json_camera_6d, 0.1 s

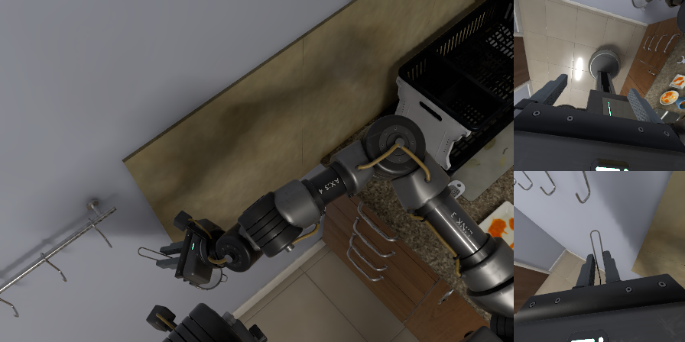R -178 169 1009, -75 21 63, 18 -85 50, 17. L -44 288 731, 7 47 88, 77 -59 25, 110. Camera 1407, -7 -47 -88
{"right": {"position": [-0.178, 0.169, 1.009], "rotation": [-0.638, -0.482, -0.600, 0.176, -0.850, 0.496], "gripper": 0.017}, "left": {"position": [-0.044, 0.288, 0.731], "rotation": [-0.633, -0.659, 0.406, 0.770, -0.586, 0.251], "gripper": 0.110}}

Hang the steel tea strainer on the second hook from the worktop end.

{"right": {"position": [-0.220, 0.188, 0.965], "rotation": [-0.598, -0.452, -0.662, 0.111, -0.865, 0.490], "gripper": 0.000}, "left": {"position": [-0.044, 0.288, 0.731], "rotation": [-0.633, -0.659, 0.405, 0.771, -0.586, 0.250], "gripper": 0.110}}
